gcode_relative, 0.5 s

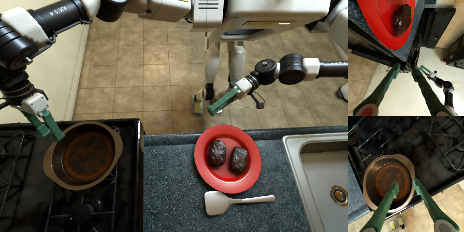R 599 -838 124, 41 0 -91, -37 -91 -17, 44. L 516 -267 81, 46 -82 -34, 17 -30 94, 36. Camera 780 -463 673, -38 6 -92, 6 100 4

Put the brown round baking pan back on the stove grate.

T1 G91 G1 X-41.5 Y46.2 Z20.6
T2 G91 G1 X0.1 Y0.1 Z0.0
